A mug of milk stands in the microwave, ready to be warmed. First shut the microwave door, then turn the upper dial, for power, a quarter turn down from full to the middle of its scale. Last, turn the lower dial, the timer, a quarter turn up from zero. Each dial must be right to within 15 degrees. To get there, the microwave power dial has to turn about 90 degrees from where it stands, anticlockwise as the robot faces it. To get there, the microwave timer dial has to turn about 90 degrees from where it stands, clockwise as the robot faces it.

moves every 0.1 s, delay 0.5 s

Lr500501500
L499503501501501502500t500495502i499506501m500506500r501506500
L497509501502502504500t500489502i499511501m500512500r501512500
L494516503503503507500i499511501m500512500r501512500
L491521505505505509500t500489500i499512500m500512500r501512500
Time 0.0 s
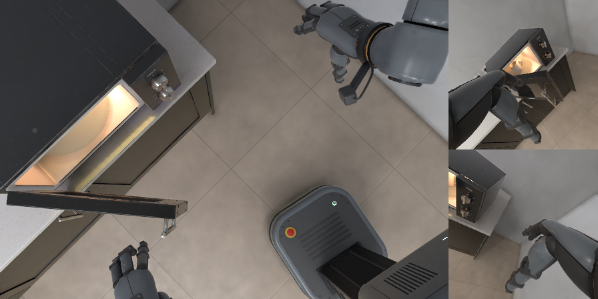C585 R542672313501600500445501584096t517487622i529606624m506607625r482607621e638656304 L465679208499600500555500416096t517513622i529394623m506393625r482393621e501697130

L491524506506505511500t500490500i499512500m500512500r501512500
L491525505506505511500t500490500i499510500m500511500r501510500
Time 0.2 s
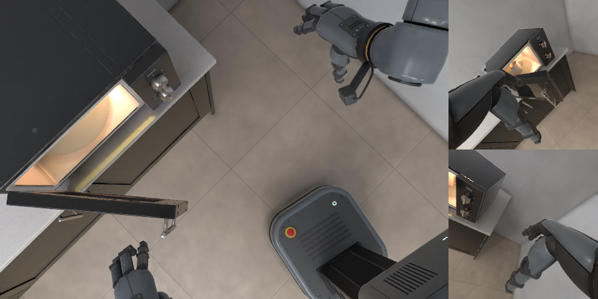C585 R542672313501600500445501584096t517487622i529606624m506607625r482607621e638656304 L465679208499600500555500416096t517513622i529394623m506393625r482393621e501697130

L491524504506506511500t500495500i500504500m500505500r500505500
L490524504506506511500t500496500i500502500m500503500r500503500
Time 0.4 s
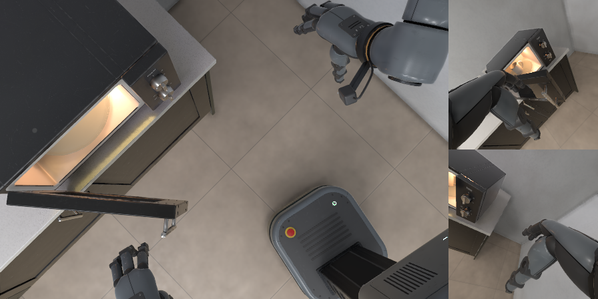C585 R542672313501600500445501584096t517487622i529606624m506607625r482607621e638656304 L464681208496600501553503415092t517508623i528400625m506399625r483399621e502699130

L490524503505505511500t500497500
L491523502505505512500t500499500i500502500
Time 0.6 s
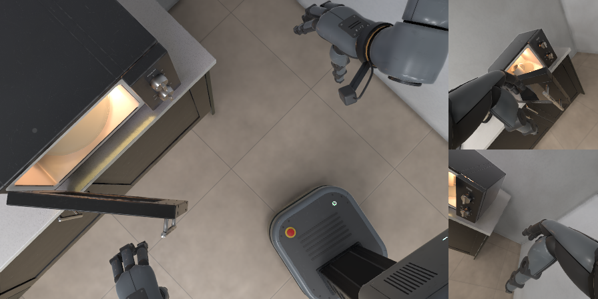C585 R542672313501600500445501584096t517487622i529606624m506607625r482607621e638656304 L462687210488599506549511413075t517500624i528409625m506408625r483408621e505704129

L492523505506505512500t500491500i500506500m500504500
L493522510506505511500t500499500i500501500m500501500
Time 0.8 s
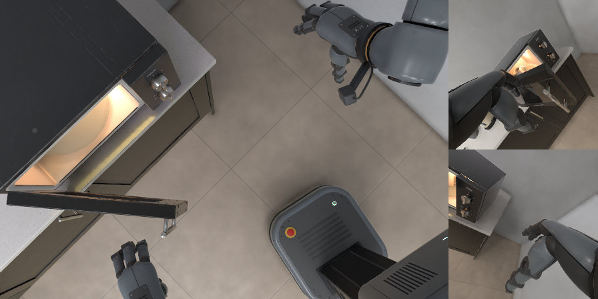C585 R542672313501600500445501584096t517487622i529606624m506607625r482607621e638656304 L459692211480597511544519412062t517494624i527416625m506415625r484415621e510710128

L496516515505505509500t500492500i500504500m500503500
L499510517504503505500t500503500i500497500m500499500
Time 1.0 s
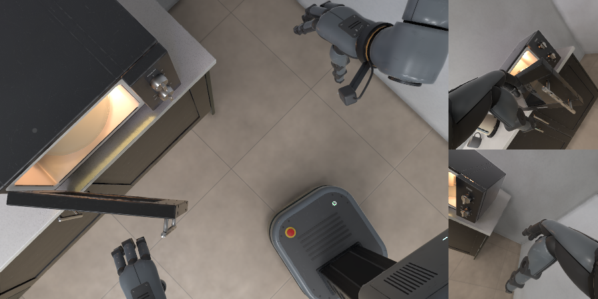C585 R542672313501600500445501584096t517487622i529606624m506607625r482607621e638656304 L457696212475596515540525412060t517492624i527416625m506415625r484416621e514716127

L501505519503502502500
L503502519503501501500m500498500
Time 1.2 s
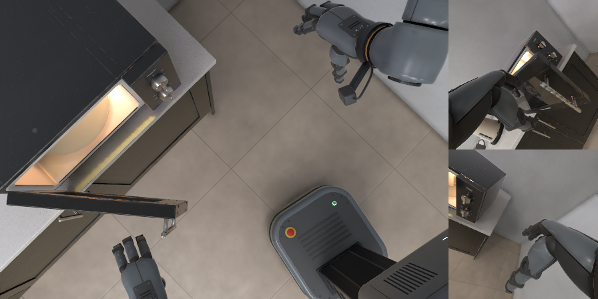C585 R542672313501600500445501584096t517487622i529606624m506607625r482607621e638656304 L455702213465591521532533411058t517491624i527417625m506416625r484417621e520720126

L503501521505501500500
L504501524507502500500
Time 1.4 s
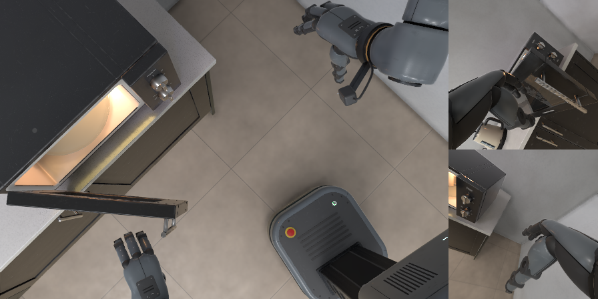C585 R542672313501600500445501584096t517487622i529606624m506607625r482607621e638656304 L453706216459587526526539412052t517487624i527420625m506418625r484417621e525724126

L503502530510502501500
L502504536513503502500
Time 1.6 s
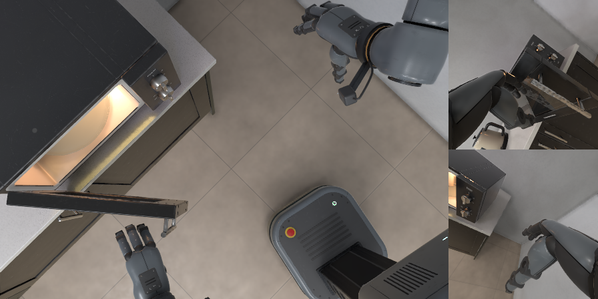C585 R542672313501600500445501584096t517487622i529606624m506607625r482607621e638656304 L453708220457585529523542412051t517486624i527419625m506418625r484417621e526726127

L499505541515503504500
L496505544515503507500
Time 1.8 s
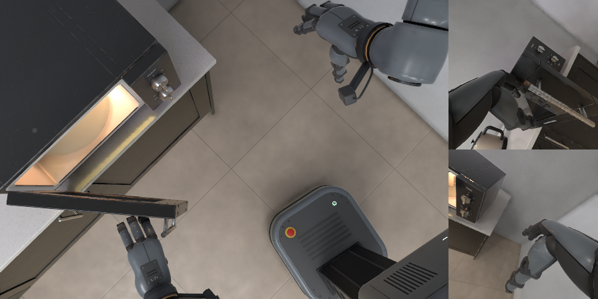C585 R542672313501600500445501584096t517487622i529606624m506607625r482607621e638656304 L453708224456584532522544413055t517489624i527418625m506417625r484417621e525727129

L494505543515503508500
L492506540514502510500
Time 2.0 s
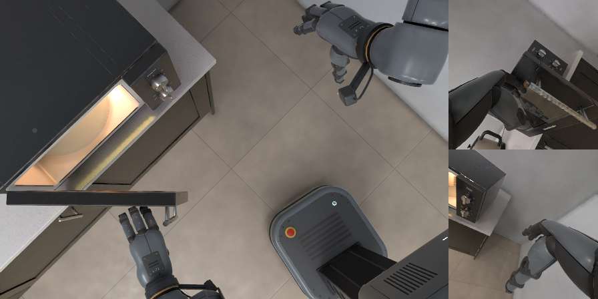C585 R542672313501600500445501584096t517487622i529606624m506607625r482607621e638656304 L454708230457582537521549415056t517490624i527417625m506417625r484417621e525729132

L491505533512501511500
L490505528511501511500
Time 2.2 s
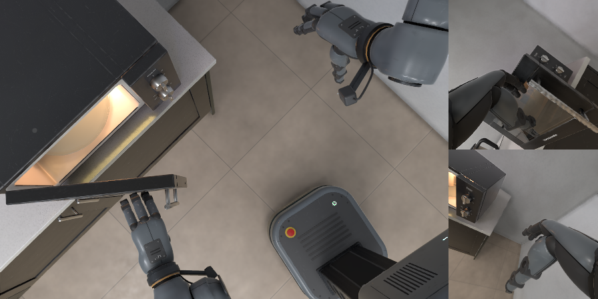C585 R542672313501600500445501584096t517487622i529606624m506607625r482607621e638656304 L454709238457577547518558420056t517490624i527417625m506417625r484417621e525732136

L491504523510501510500
L491503519509500510500
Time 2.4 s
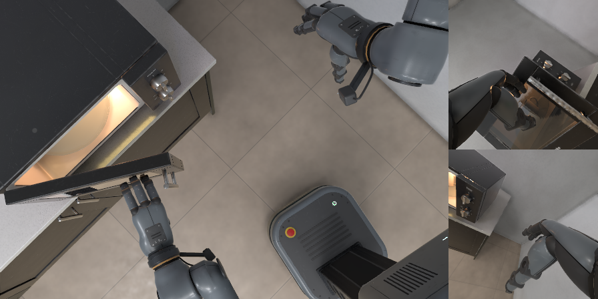C585 R542672313501600500445501584096t517487622i529606624m506607625r482607621e638656304 L453710248454569556512567427056t517490624i527417625m506417625r484417621e526736142

L492503516508500510500
L492503515507500509500
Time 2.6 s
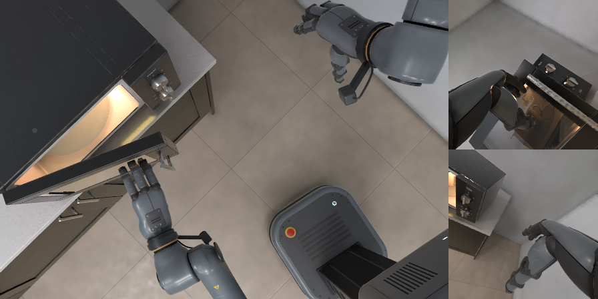C585 R542672313501600500445501584096t517487622i529606624m506607625r482607621e638656304 L451711257450559563506575434056t517490624i527417625m506417625r484417621e527739148

L492503513506500508500
L492502512505500508500
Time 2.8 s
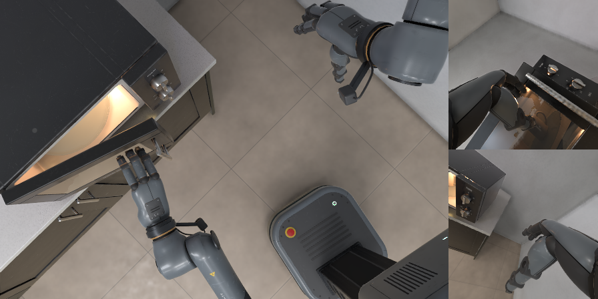C585 R542672313501600500445501584096t517487622i529606624m506607625r482607621e638656304 L448711263446550567499580440056t517490624i527417625m506417625r484417621e527739152

L493501511504500507500
L494502510504500507500
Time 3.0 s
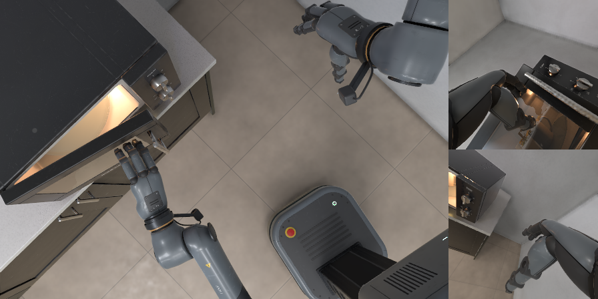C585 R542672313501600500445501584096t517487622i529606624m506607625r482607621e638656304 L446712267442541570493583445056t517490624i527417625m506417625r484417621e525739153

L494501509504500506500
L494502508503500505500
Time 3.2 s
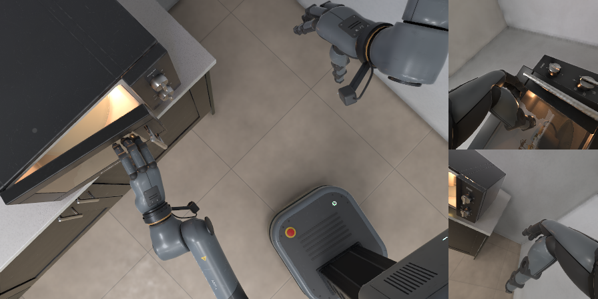C585 R542672313501600500445501584096t517487622i529606624m506607625r482607621e638656304 L444712270440534572487585449056t517490624i527417625m506417625r484417621e522737153

L495501507502500503500
L495501507502500502500
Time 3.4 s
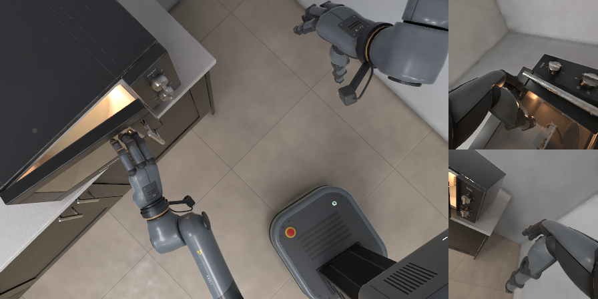C585 R542672313501600500445501584096t517487622i529606624m506607625r482607621e638656304 L443712273438528573482586452056t517490624i527417625m506417625r484417621e518735153

L495500507e492495506
L495501507e493495506
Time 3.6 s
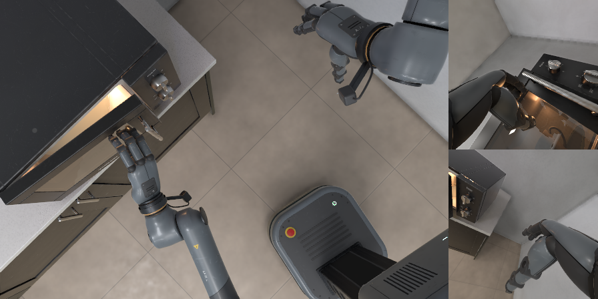C585 R542672313501600500445501584096t517487622i529606624m506607625r482607621e638656304 L441713275437522574478586455056t517490624i527417625m506417625r484417621e515733154

L494500507e494496507
L493500508e494496508
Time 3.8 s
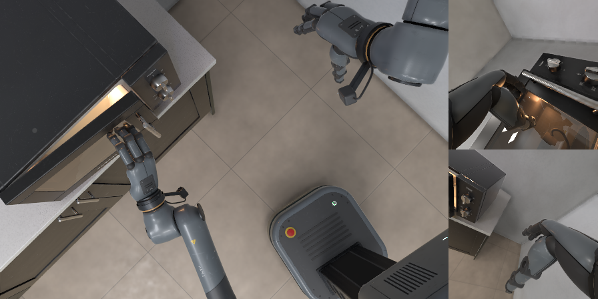C585 R542672313501600500445501584096t517487622i529606624m506607625r482607621e638656304 L440713276436519574476587457056t517490624i527417625m506417625r484417621e512731154

L492501508e494496508
L491502508e495496508
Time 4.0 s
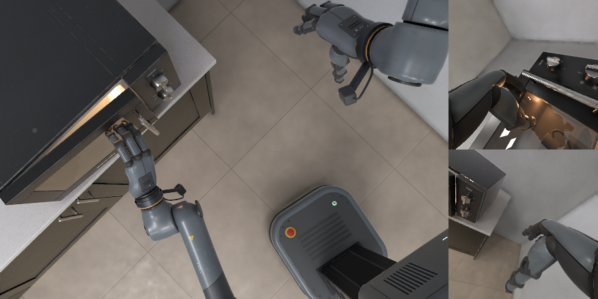C585 R542672313501600500445501584096t517487622i529606624m506607625r482607621e638656304 L439713278436517575474587458056t517490624i527417625m506417625r484417621e511730156

L491503507m500496502e496497506
L491503506r500497501e497497505
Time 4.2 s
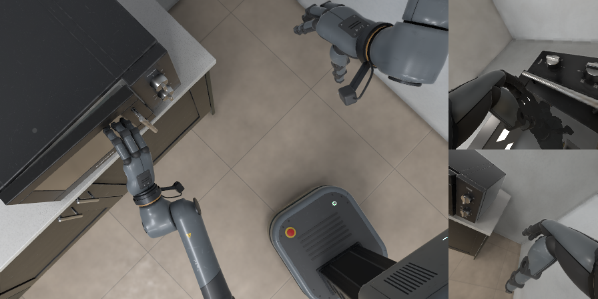C585 R542672313501600500445501584096t517487622i529606624m506607625r482607621e638656304 L438713279436517575474587458056t517490624i527417625m506417624r484417621e509729157

Lm500495502e497498504
L493502505m500495502
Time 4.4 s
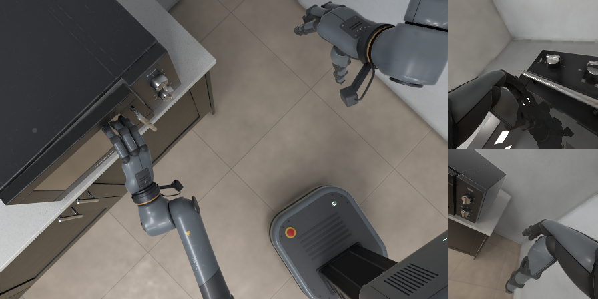C585 R543671312501600500445500584096t517487622i529606624m506607625r482607621e638656304 L437712280436516575473587459055t517490624i527417625m506419623r484418621e508728158

Lm500494502r500497501
L498501500498499499500t500506500i501494500m500487502r499490500
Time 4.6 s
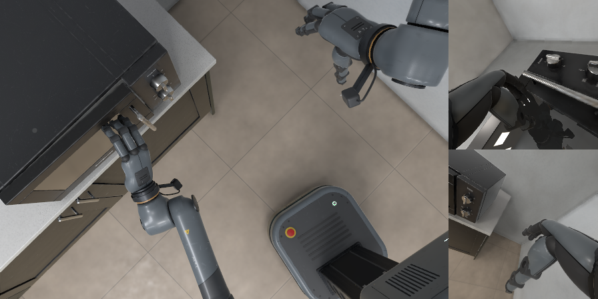C585 R543671312501600500445500584096t517487622i529606624m506607625r482607621e638656304 L437712281436515575473587459055t517490624i527417625m506420623r484419620e507727159

L503500494498499500500t500507500i501493500m500485502r499488500
L511496486498500502500m500485501r499492500
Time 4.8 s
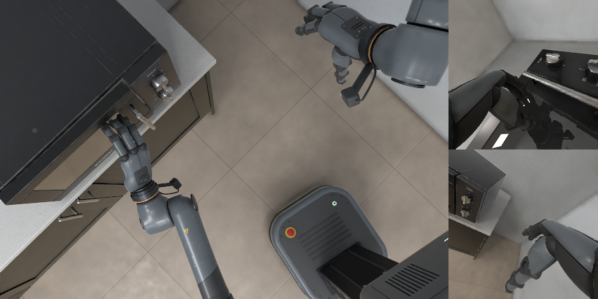C585 R543671312501600500445500584096t517487622i529606624m506607625r482607621e638656304 L436712281436515575473587459055t517490624i527417625m506419624r484418621e507727160

L520492477498500505500m500495499r500499500
L531491481498499507500m500503499r500502500
